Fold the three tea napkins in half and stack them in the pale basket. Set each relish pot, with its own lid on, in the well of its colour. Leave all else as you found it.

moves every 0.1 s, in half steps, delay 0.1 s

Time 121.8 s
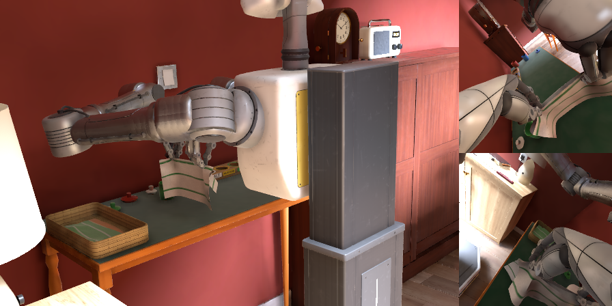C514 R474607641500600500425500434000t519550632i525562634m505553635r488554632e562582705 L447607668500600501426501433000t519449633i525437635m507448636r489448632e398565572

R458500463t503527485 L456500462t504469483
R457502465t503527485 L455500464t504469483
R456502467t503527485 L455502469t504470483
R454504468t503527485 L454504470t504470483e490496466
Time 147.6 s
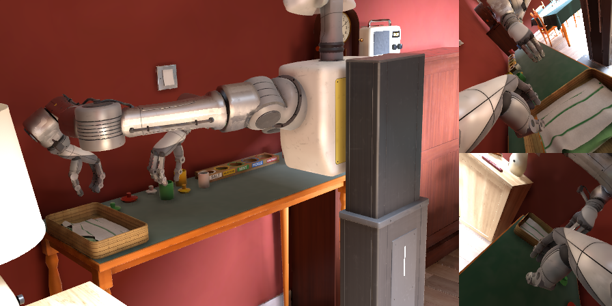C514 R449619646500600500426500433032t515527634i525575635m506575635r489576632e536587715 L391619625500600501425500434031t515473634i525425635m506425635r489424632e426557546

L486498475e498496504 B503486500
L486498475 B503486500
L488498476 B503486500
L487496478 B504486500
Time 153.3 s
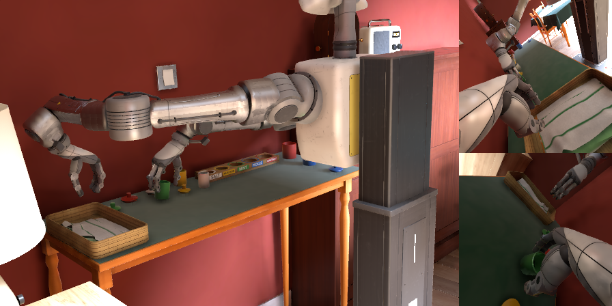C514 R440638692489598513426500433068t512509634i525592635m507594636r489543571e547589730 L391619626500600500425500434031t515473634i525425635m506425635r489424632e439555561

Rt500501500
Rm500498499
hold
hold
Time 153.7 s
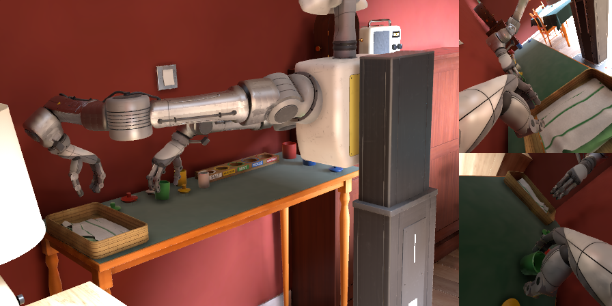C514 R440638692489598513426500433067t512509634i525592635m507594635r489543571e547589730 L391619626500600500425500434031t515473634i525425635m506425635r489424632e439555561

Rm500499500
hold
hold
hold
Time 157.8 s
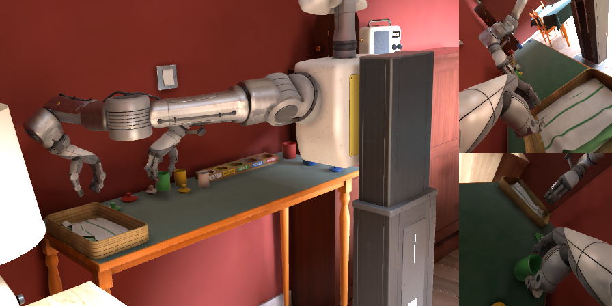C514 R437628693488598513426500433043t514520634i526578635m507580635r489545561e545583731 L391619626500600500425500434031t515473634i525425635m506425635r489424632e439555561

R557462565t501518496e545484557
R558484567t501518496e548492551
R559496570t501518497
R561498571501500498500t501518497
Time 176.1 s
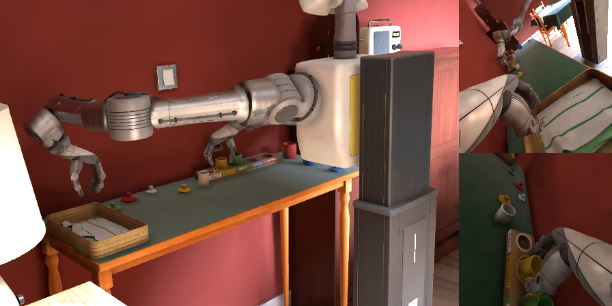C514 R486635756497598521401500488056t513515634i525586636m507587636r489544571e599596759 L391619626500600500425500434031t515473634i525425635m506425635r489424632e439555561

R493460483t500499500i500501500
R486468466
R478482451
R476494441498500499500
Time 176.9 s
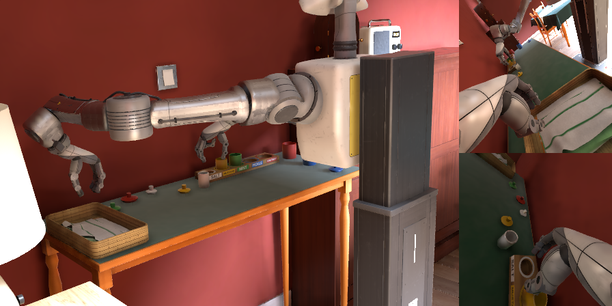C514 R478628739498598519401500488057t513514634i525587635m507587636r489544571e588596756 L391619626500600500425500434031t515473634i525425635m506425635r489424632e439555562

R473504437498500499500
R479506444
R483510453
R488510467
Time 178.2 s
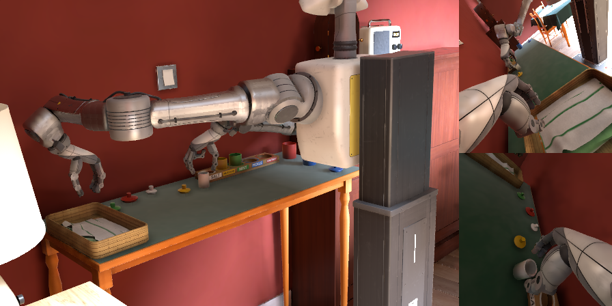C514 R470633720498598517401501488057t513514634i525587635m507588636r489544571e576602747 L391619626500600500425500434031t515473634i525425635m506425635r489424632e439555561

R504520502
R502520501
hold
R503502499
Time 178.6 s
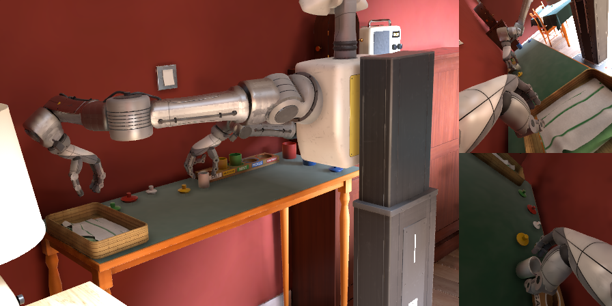C514 R470638720498599517401500488057t513514634i525587635m507588636r489544571e577604746 L392619626500600500425500434031t515473634i525425635m506425635r489424632e439555561

hold
Rt501504500i500497500m500496500
Rt501505500i500495500m500494500
Rt501505500
Rt501504500i500495500m500494500
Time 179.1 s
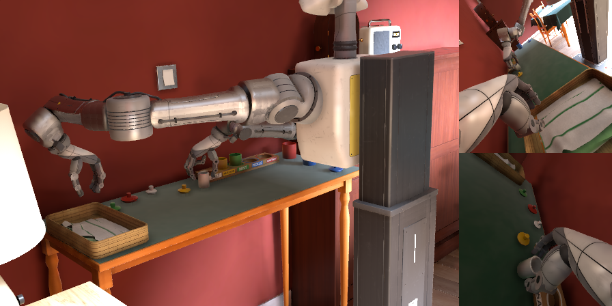C514 R470639720498599517401500488052t513517634i525585636m507585636r489544571e577605746 L392619626500600500425500434031t515473634i525425635m506425635r489424632e439555561

Rt501504500i500495500m500494500
Ri500495500m500494500
Rt501503500i500495500m500494500
Rt501504500i500495500m500494500
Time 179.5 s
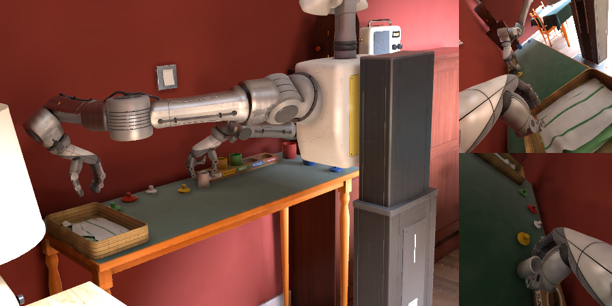C514 R470639720498599517401500488040t514522634i525578636m507577636r489544571e577605746 L391619626500600500425500434031t515473634i525425635m506425635r489424632e439555561

Ri500495500m500494499
Rt500499500i500495500m500499499
Ri500497500m500500499
Rt501508499i500498499m500496499
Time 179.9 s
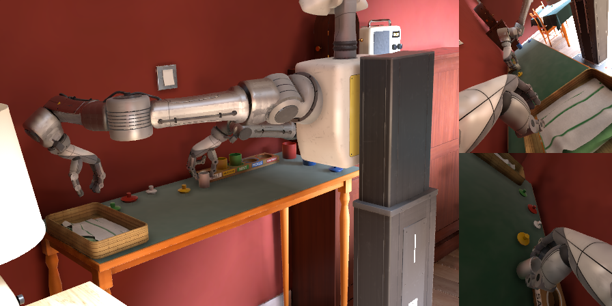C514 R470638720498599517401500488035t514522634i525573636m507574636r489544571e577604746 L392619626500600500425500434031t515473634i525425635m506425635r489424632e439555561

Rt501516497i499496498m500492498r500500497
Rt501515497
Rt501513498i499495499r500500497
Rt501512498r500500497
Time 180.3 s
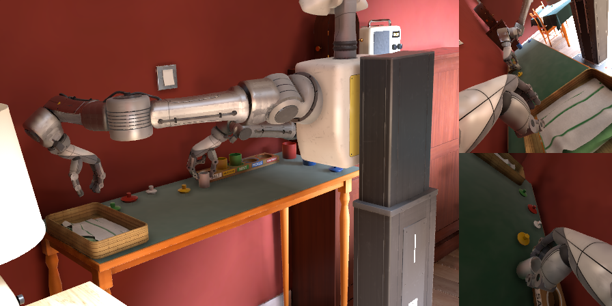C514 R470639720498599517401500488033t514524634i525573635m507573636r489544569e577605746 L392619626500600500425500434031t515473634i525425635m506425635r489424632e439555561

Rt501512498r500500497
Rt501512498r500500497
Rt501513498r500501497
R502492501t501513498r500501497
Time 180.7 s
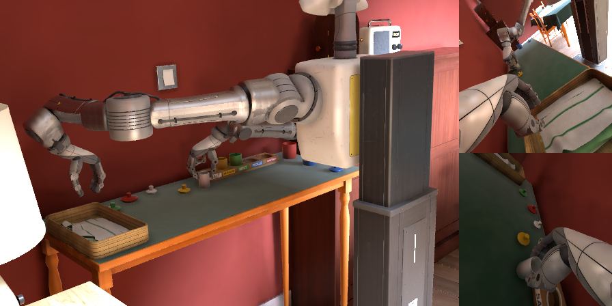C514 R470639720498599517401500488033t514524634i525573635m507573636r489544565e577605746 L391619626500600500425500434031t515473634i525425635m506425635r489424632e439555561

R502482501t501513498r500501497
R503470504t501512498
R502462505t501512498r500501498
R504460515t501513497i500494499m499492497
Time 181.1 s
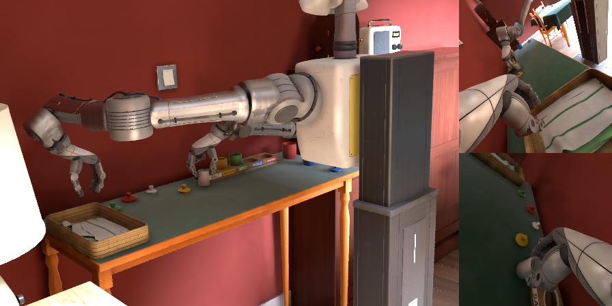C514 R470635721498598517401500488033t514524634i525573635m507573636r489545562e577603747 L391619626500600500425500434031t515473634i525425635m506425635r489424632e439555561

R505464530t501515497i499493499m499491497r500502499
R510474543t501517496i499492498m499490496
R513480554t501518496
R512488560t501518496e520476523
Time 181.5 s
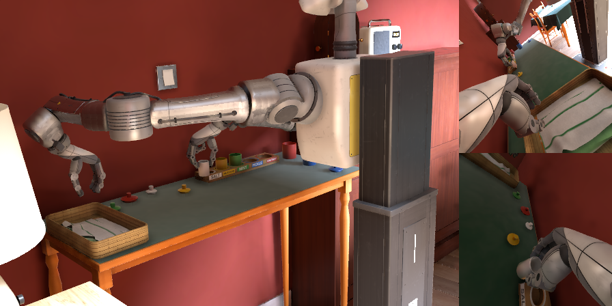C514 R470629726498599517401500488033t514524634i525573636m506573635r489547560e578598750 L391619626500600500425500434031t515473634i525425635m506425635r489424632e439555561

R511496557t501518496
R511502550t501518496
R510506543t501518496
R508508533t501518496
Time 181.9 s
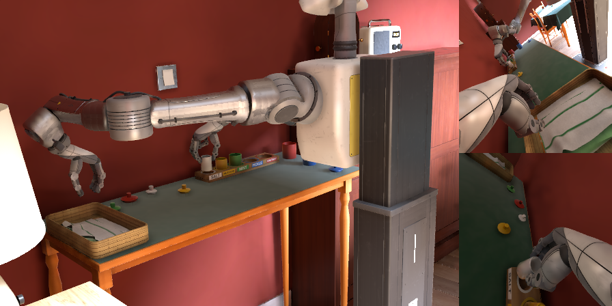C514 R472628738498599517401500488032t514524634i525572635m506573635r489547560e582595754 L392619626500600500425500434031t515473634i525425635m506425635r489424632e439555561

R505506525t501518496
R505504516t501518496
Rt501518496
Rt501518496
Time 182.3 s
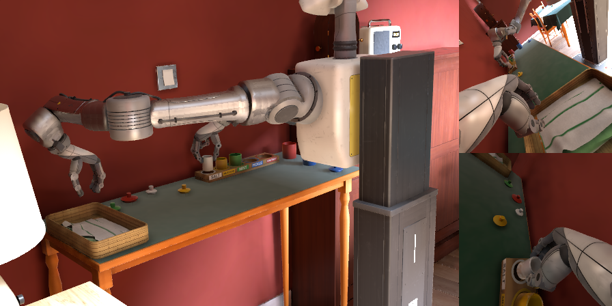C514 R473630744498599517401500488032t514524634i525572635m506573635r489547560e584595755 L391619626500600500425500434031t515473634i525425635m506425635r489424632e439555561

Rt501518496
Rt501518496
R503500499t501518496
R501504498t501518496
R501508498t500518496
R501510498t500518496
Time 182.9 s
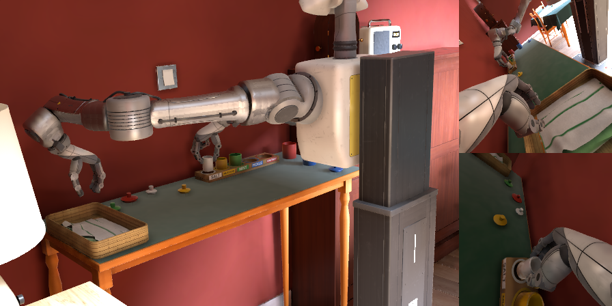C514 R473630744498599517401500488032t514524634i525572635m506573635r489547560e584595755 L392619626500600500425500434031t515473634i525425635m506425635r489424632e439555561

R503510499t500518496
R504508500t500518496
R504508500t500518496
R503510499t500518496
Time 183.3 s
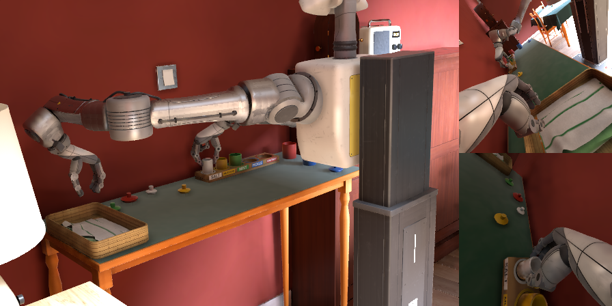C514 R473633744498599517401500488032t514524634i525572635m506573635r489547560e585596755 L391619626500600500425500434031t515473634i525425635m506425635r489424632e439555561

R503510499t500518496
R503510499t500518496
R503508499t500518496
R503508499t500518496
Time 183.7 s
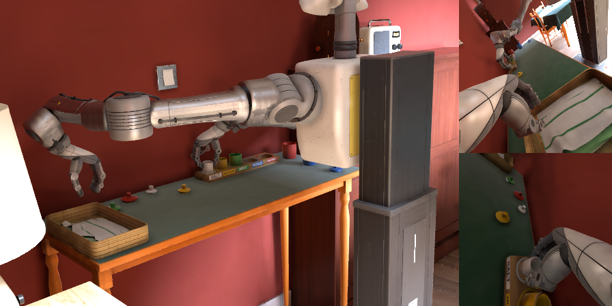C514 R473635744498599517401500488032t514524634i525572635m506573635r489547560e585598754 L391619626500600500425500434031t515473634i525425635m506425635r489424632e439555561

R503506499t500518496
Rt500518496
Rt500518496
R502498501t500518496
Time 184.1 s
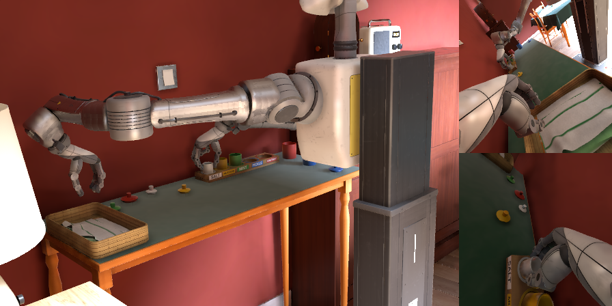C514 R473636744498598517401500488032t514524634i525572635m506572635r489547560e585598754 L392619626500600500425500434031t515473634i525425635m506425635r489424632e439555561

Rt500518496
Rt500518496
Rt500518496
Rt499518496
Rt499518496
Rt500511498i499496499m500494498
Rt500502500i500499500m500499500
Rt500499500i500501500m500501500
hold
R504500500t500499500i500501500m500501500
Ri500501500m500501500
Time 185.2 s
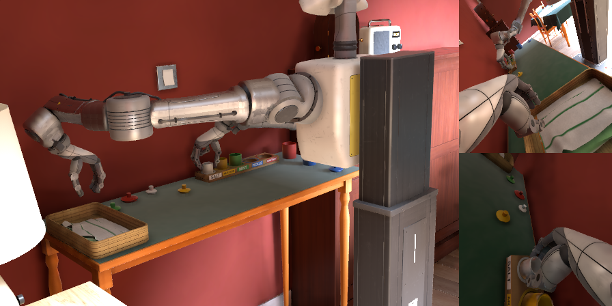C514 R473636744498599517401500488036t514522634i526574635m506574635r489547560e585598754 L391619626500600500425500434031t515473634i525425635m506425635r489424632e439555561

R503498499t499496500i500504500m500504500
Rt499494500i500510500m500510500r500498504
Rr500499505
Rt500498500r500499506
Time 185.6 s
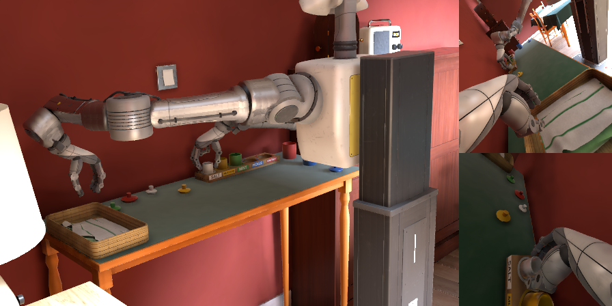C514 R473636744498599517401500488047t513518634i526581636m506581635r489546562e585598754 L392619626500600500425500434031t515473634i525425635m506425635r489424632e439555561

Rr500499506
hold
Rr500498504
hold
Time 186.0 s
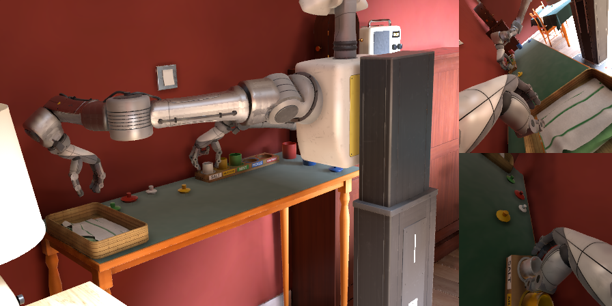C514 R473636744498599517401500488052t513517634i526584636m506585635r489544569e585598754 L392619626500600500425500434031t515473634i525425635m506425635r489424632e439555561

hold
R503482499
R506464501t500499500i500502500m501501500
R520452510t500498500m501502500
R537450521t500499500m500501500
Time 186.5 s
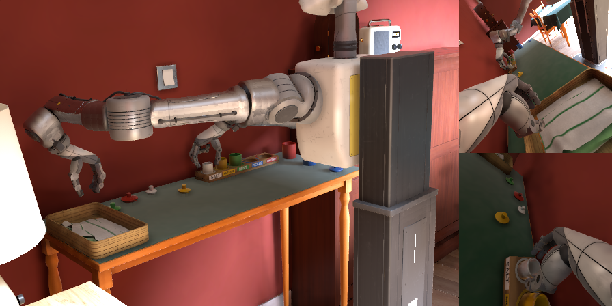C514 R473633744498598517401500488052t513516634i526585636m506585635r489543571e585596755 L391619626500600500425500434031t515473634i525425635m506425635r489424632e439555561

R554462532t499497500i500504500m500504500
R566480542500498500500t500499500i500501500m500501500
R573492550500496500500t499496500i500504500m500504500
R577494557500494500500t500498500i500501500m500501500
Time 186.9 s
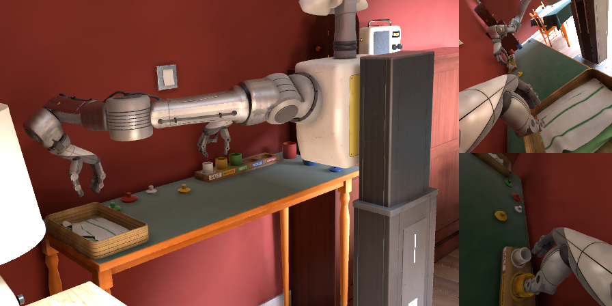C514 R483625751497598517401499488058t513514634i526588636m507588635r489543571e595593760 L392619626500600500425500434031t515473634i525425635m506425635r489424632e439555561

R580496558498494499500t499495500i500504500m500505500
R581496561498494499500t500498500i500501500m500502500
R583496562500494500500t499496500i500504500m500504500
R585496563501494498500t500498500m500502500
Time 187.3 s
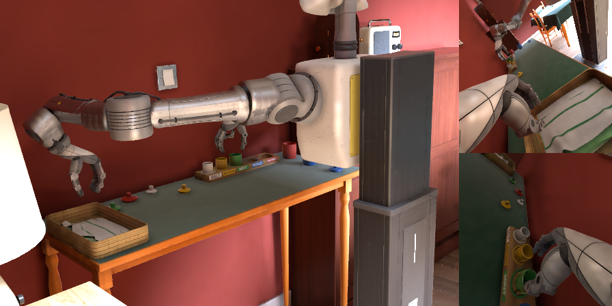C514 R499625763496598517401499483065t512510634i526591636m507592635r489543571e612589764 L392619626500600500425500434031t515473634i525425635m506425635r489424632e439555562

R583498562t499497500i500504500m500504500
R581500561500498500500
R578500559t500498499i500502500
R578500559t500498499i500502500m500501500
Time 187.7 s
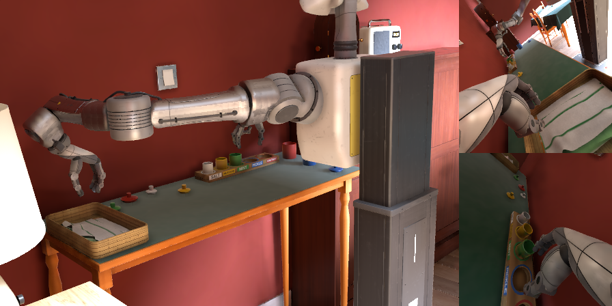C514 R516624777496598518402499480071t511508635i526595636m507595635r489543571e630583766 L392619626500600500425500434031t515473634i525425635m506425635r489424632e439555562

R578500559m500501500
R579502560
R578502559t500499500
R578502559
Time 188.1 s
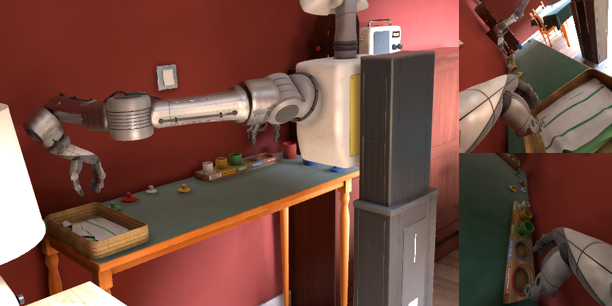C514 R532625790496598517402499480075t511506634i526597636m507596635r489543571e643578764 L392619626500600500425500434031t515473634i525425635m506425635r489424632e439555562

R578504558
R575504556
R565510549
R554512540
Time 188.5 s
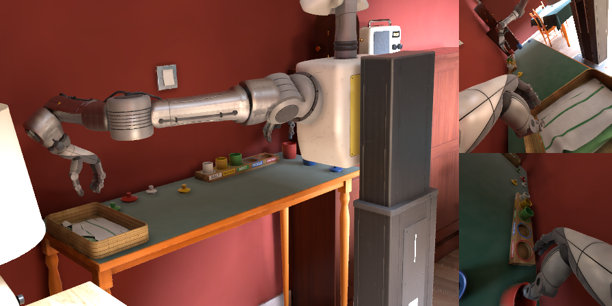C514 R548626802496598517402499480075t511505634i526597636m507596635r489543571e653573762 L392619626500600500425500434031t515473634i525425635m506425635r489424632e439555562

R539514529e504494500
R528510521
R526510520
hold
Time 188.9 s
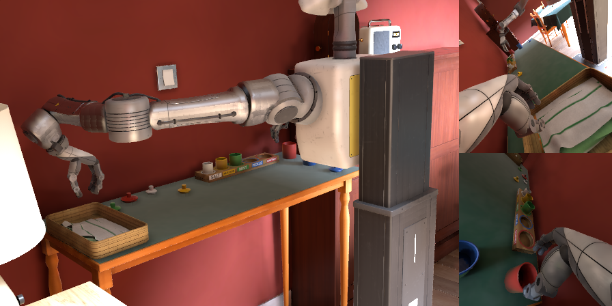C514 R555628807496598518402500479075t511505634i526597636m507596635r489543571e656572761 L390619624500600501425501434031t515473634i525425635m506425635r489424632e439555561

hold
hold
R521510515498508499500
R510504507499500502500 B500500500
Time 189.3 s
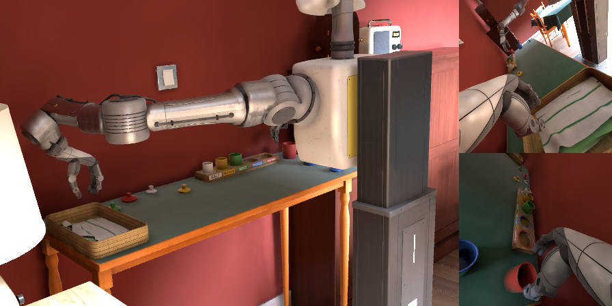C514 R555627808496598518402500478075t511505634i526597636m507596635r489543571e656572761 L390620624500600501425501434031t515473634i525425635m506425635r489424632e439555561

hold
hold
hold
hold
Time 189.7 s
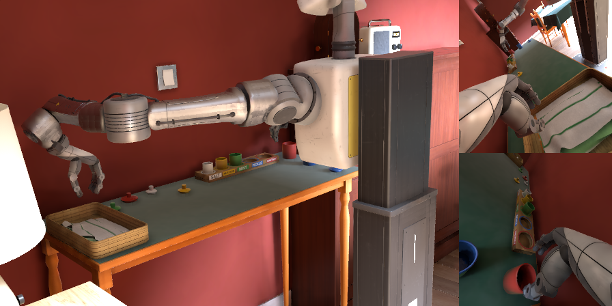C514 R554627807494598518403499478075t511505634i526597636m507596635r489543571e656572761 L391619625500600501425500434031t515473634i525425635m506425635r489424632e439555561

R507502504499500502500
R500502500
R497504496
R495504493
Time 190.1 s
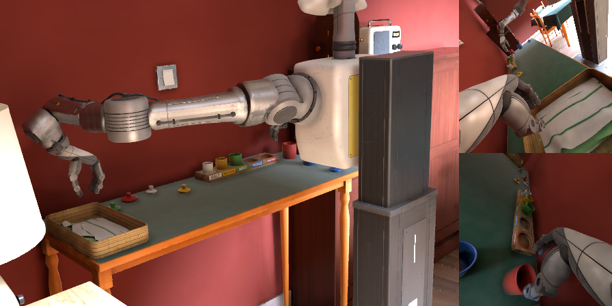C514 R554627807494598518403498477075t511505634i526597636m507596635r489543571e656572761 L391619625500600500425500434031t515473634i525425635m506425635r489424632e439555561

R493500492
R495496493
hold
hold
